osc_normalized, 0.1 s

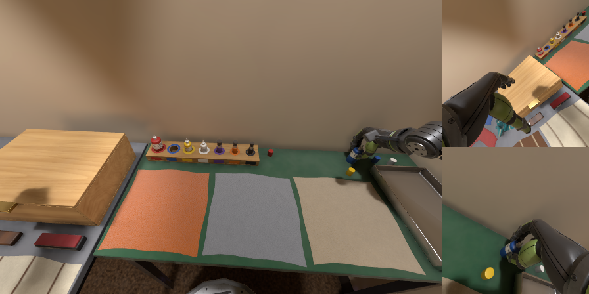R 452 -535 53, 14 -4 -99, 94 -29 15, 23, tips 16 27 124, 23 64 125, 6 66 125, -10 40 62, -21 40 56. L 317 450 313, -1 0 -100, -94 34 1, 96, tips 15 12 123, 21 -106 124, 4 -106 125, -13 -107 122, -28 -104 102. Base. Head -8 45. Camera 100 -11 495, 70 -10 -71, -14 -99 0

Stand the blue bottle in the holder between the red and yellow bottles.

[0.000, 0.000, 0.000, 0.000, 0.000, 0.000, 0.82, -0.004, 0.011, 0.000, 0.003, -0.009, -0.001, 0.000, 0.000, 0.000, 0.000, 0.000, -0.010, 0.000, 0.000, 0.000, 0.000, 0.000, 0.000, 0.000, 0.000, 0.000, -1.00, 0.000, 0.000, 0.000, 0.000, 0.000, 0.000, 0.000, 0.000, 0.000, 0.000, 0.000, 0.000, 0.000, 0.000, 0.000, 0.000, 0.000, 0.000, 0.000, 0.000]
